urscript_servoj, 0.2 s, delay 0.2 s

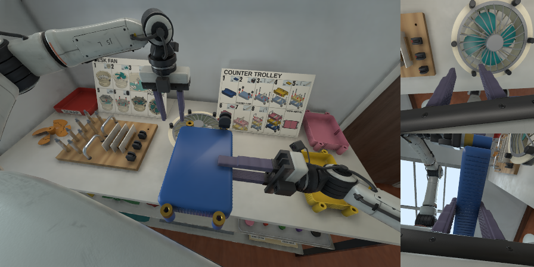R joints 60 44 -87 104 -13 44 -18, 339 56 263, -26 97 0, 0 0 -100, 44. L joints 95 53 -87 99 -86 96 -114, 471 271 246, 0 -1 -100, 33 -94 0, 52. Torso joints 370. Base. Head 23 48. Camera 143 31 598, 62 26 -74, 39 -92 0
servoj([1.0393, 0.7714, -1.5216, 1.8201, -0.2278, 0.7663, -0.3076]) # right
rq_move(166) # right
servoj([1.6495, 0.9218, -1.5197, 1.7322, -1.4981, 1.6746, -1.9892]) # left
rq_move(152) # left
set_torso([0.370])
set_base([0.000, 0.000, 0.0000])
set_head([0.4006, 0.8369])

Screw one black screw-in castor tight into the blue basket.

servoj([0.9571, 0.8435, -1.4899, 2.0490, -0.2216, 0.4628, -0.3492]) # right
rq_move(185) # right
servoj([1.5608, 1.0508, -1.5476, 1.6772, -1.5727, 1.5879, -1.6171]) # left
set_base([0.000, 0.000, 0.0003])
